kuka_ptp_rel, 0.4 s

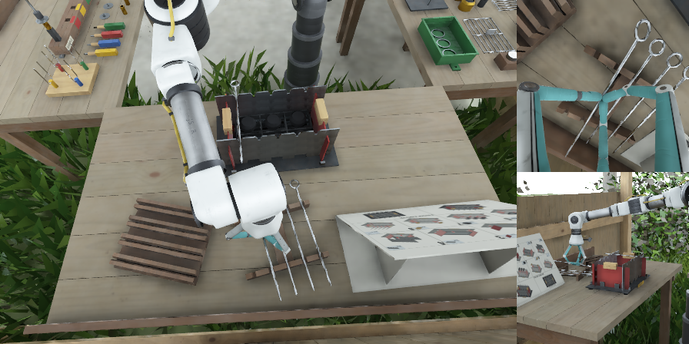R joints 75 49 -84 45 -93 77 94, 645 -467 34, 1 0 -100, 14 99 0, 1, tips 0 -9 167, 4 4 167, -6 4 166. Torso joints 392. Base. Camera 789 -513 697, -43 14 -89, 39 92 -4

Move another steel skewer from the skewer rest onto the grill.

PTP_REL {A1 7.38, A2 7.13, A3 -1.21, A4 13.86, A5 0.31, A6 6.98, A7 7.85}
GRIP(0.0)
